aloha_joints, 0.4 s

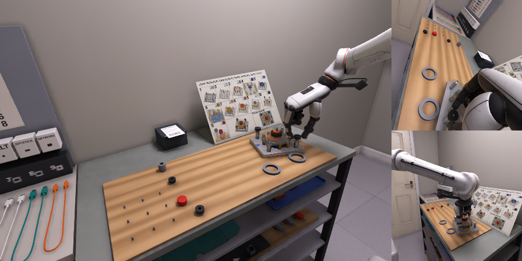R joints 51 20 89 10 96 -136, 490 -321 886, 1 3 -100, 70 71 2, 15, tips 19 42 177, 25 92 178, 10 63 98, -14 59 87, -31 57 79. Torso joints 332. Base. Camera 187 414 1257, 71 -56 -42, -65 -76 -8
[0.898, 0.352, 1.550, 0.170, 1.671, -2.367, 0.11, 0.019, 0.042, 0.177, 0.025, 0.092, 0.178, 0.010, 0.063, 0.098, -0.014, 0.059, 0.087, -0.031, 0.057, 0.079, 0.332, 0.000, 0.000, 0.000]

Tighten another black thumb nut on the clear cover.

[0.897, 0.352, 1.549, 0.170, 1.671, -2.366, 0.00, 0.004, 0.054, 0.176, 0.039, 0.081, 0.177, 0.010, 0.063, 0.098, -0.014, 0.059, 0.087, -0.031, 0.057, 0.079, 0.332, 0.000, 0.000, 0.000]
